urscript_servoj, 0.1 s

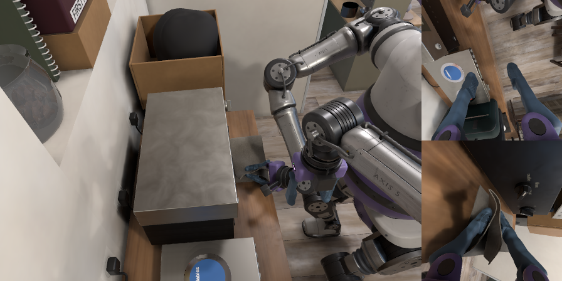R joints 76 -11 -121 85 -142 114 -98, 462 -22 29, 71 -55 -44, 0 -62 78, 3. L joints 128 53 -109 119 115 -90 -28, 389 238 296, 0 0 -100, -100 0 0, 56. Torso joints 212. Camera 577 559 850, 1 -67 -75, -100 6 -6
servoj([1.3187, -0.1863, -2.1175, 1.4846, -2.4724, 1.9837, -1.7042]) # right
rq_move(249) # right
servoj([2.2267, 0.9268, -1.8976, 2.0719, 2.0084, -1.5745, -0.4881]) # left
rq_move(112) # left
set_torso([0.212])

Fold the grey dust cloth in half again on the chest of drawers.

servoj([1.3334, -0.2034, -2.1249, 1.4783, -2.4473, 1.9792, -1.6967]) # right
rq_move(200) # right
servoj([2.2251, 0.9278, -1.8989, 2.0738, 2.0060, -1.5726, -0.4876]) # left
set_torso([0.213])
